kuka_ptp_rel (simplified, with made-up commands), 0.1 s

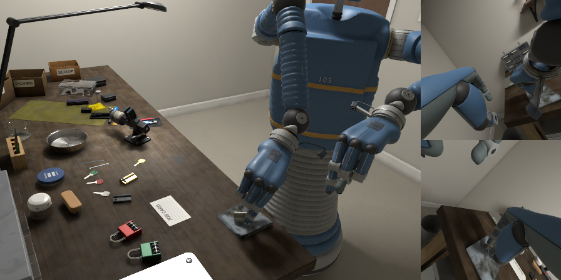R joints 119 -11 9 78 -101 -34 108, 910 -201 45, 19 -32 -93, 95 -17 26, 0, tips 28 57 197, 30 91 199, 11 73 101, -19 69 89. L joints 101 30 72 88 44 29 -116, 890 17 183, 38 -22 -90, -78 45 -44, 25, tips 27 -39 198, 27 -111 200, 11 -70 120, -18 -65 107. Torso joints 254. Camera 1769 -156 763, -85 -18 -49, -23 97 6

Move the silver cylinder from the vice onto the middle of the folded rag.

R: PTP_REL {A1 0.14, A2 0.03, A3 0.02, A4 0.05, A5 0.16, A6 0.02, A7 -0.19}
R: GRIP(8.1)
R: SET_thumb({thumb_x -0.1, thumb_y -5.7, thumb_z 1.0})
R: SET_index({index_x -0.9, index_y 6.6, index_z 0.9})
R: SET_middle({middle_x 0.0, middle_y 0.1, middle_z 2.9})
R: SET_ring({ring_x 0.0, ring_y -2.4, ring_z 4.6})
L: GRIP(25.7)
